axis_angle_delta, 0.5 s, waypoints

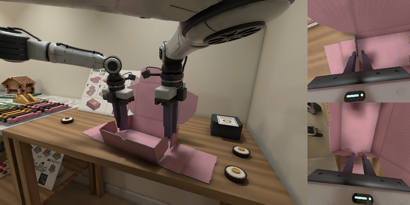R 619 -180 82, 13 1 -99, 99 2 13, 30. L 626 53 43, 17 0 -98, 2 -100 0, 22. Base. Camera 181 -379 301, 83 51 -24, 53 -84 4

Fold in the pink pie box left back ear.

right position: 0.0 -0.1 -0.4; rotation: -0.23 0.95 -0.21 0.3; gripper: 3.0
left position: 0.1 0.0 -0.1; rotation: -0.05 0.35 0.93 0.1; gripper: 1.2
base: 0.0 0.0 0.0
